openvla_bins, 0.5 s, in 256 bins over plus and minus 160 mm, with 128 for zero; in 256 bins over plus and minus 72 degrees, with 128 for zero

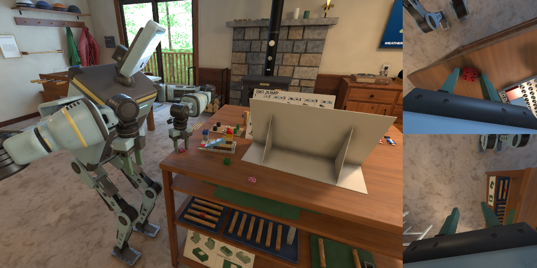R -225 109 681, 1 90 43, 24 -42 87, 50. L -104 79 1061, 0 90 43, 84 -24 49, 48. Base. Camera 540, 0 -90 -43

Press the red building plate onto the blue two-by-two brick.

128 128 128 128 128 128 117 128 125 127 128 128 128 2 128 128 128
